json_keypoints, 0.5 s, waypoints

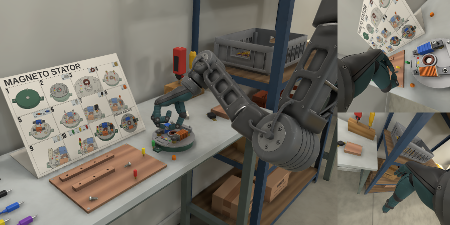R 384 -29 169, 0 0 -100, 100 1 0, 96, tips 15 -12 123, 21 106 124, 4 106 125, -13 107 122. L 318 557 87, -33 19 -92, -44 -90 -3, 1, tips 17 -34 106, 19 -57 108, 7 -43 71, -10 -40 63. Base. Camera -501 780 529, 88 -25 -41, -27 -96 1
{"right": {"points": [384.5, -28.8, 288.8, 325.9, -29.3, 169.0, 441.9, -28.3, 168.5], "thumb": [15.0, -12.0, 123.1], "index": [21.1, 105.7, 124.2], "middle": [4.0, 106.3, 125.3], "ring": [-12.5, 106.7, 121.6]}, "left": {"points": [357.4, 533.8, 198.4, 313.5, 547.7, 87.1, 322.6, 566.5, 87.8], "thumb": [17.4, -33.9, 106.3], "index": [18.7, -56.5, 107.8], "middle": [6.7, -43.1, 71.4], "ring": [-10.0, -40.3, 63.3]}, "base": [0.0, 0.0, 0.000]}

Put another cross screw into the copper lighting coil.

{"right": {"points": [384.7, -29.0, 289.0, 326.2, -29.5, 169.3, 442.2, -28.6, 168.8]}, "left": {"points": [399.6, 447.6, 182.4, 350.4, 502.3, 87.0, 366.3, 515.1, 88.4], "thumb": [17.5, -33.8, 105.8], "index": [18.4, -56.6, 106.8], "ring": [-10.0, -40.3, 63.9]}}
